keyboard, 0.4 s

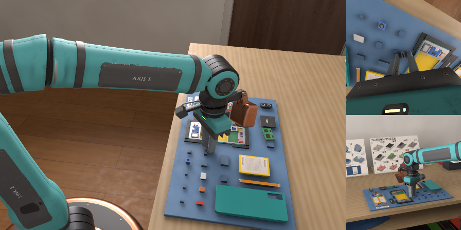R 112 641 648, 0 100 0, -45 0 89, 22. Camera 666, 1 64 77, 100 -2 0

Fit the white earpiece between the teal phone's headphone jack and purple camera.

> f1 s1 x3
